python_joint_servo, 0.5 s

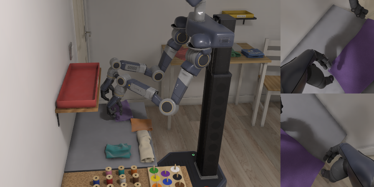R joints 1 33 -11 73 7 -86 -2, 548 -136 46, -30 -7 -95, 93 22 -31, 24, tips 15 28 124, 24 66 125, 6 66 125, -10 40 66, -21 39 59. L joints 18 36 -51 82 19 -86 25, 507 81 45, -30 5 -95, -94 15 30, 24, tips 15 -27 125, 24 -66 126, 6 -67 126, -10 -40 66, -22 -39 60. Torso joints 580. Base. Camera 515 1616 942, -8 -89 -44, -100 9 0
right.servo_j([0.010, 0.577, -0.198, 1.281, 0.123, -1.509, -0.042])
right.gripper.move(0.024)
right.move_thumb(0.015, 0.028, 0.124)
right.move_index(0.024, 0.066, 0.125)
right.move_middle(0.006, 0.066, 0.125)
right.move_ring(-0.010, 0.040, 0.066)
right.move_little(-0.021, 0.039, 0.059)
left.servo_j([0.309, 0.620, -0.895, 1.424, 0.339, -1.507, 0.441])
left.gripper.move(0.024)
left.move_thumb(0.015, -0.027, 0.125)
left.move_index(0.024, -0.066, 0.126)
left.move_middle(0.006, -0.067, 0.126)
left.move_ring(-0.010, -0.040, 0.066)
left.move_little(-0.022, -0.039, 0.060)
torso.move(0.580)
base.move(0.000, 0.000, 0.000)

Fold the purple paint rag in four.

right.servo_j([0.094, 0.503, -0.181, 1.460, 0.252, -1.511, -0.293])
right.gripper.move(0.030)
right.move_thumb(0.015, 0.024, 0.124)
right.move_index(0.024, 0.069, 0.125)
right.move_middle(0.006, 0.070, 0.125)
left.servo_j([0.421, 0.556, -0.936, 1.622, 0.271, -1.551, 0.450])
left.gripper.move(0.026)
left.move_thumb(0.015, -0.026, 0.125)
left.move_index(0.024, -0.067, 0.126)
left.move_middle(0.006, -0.068, 0.126)
left.move_little(-0.021, -0.039, 0.059)
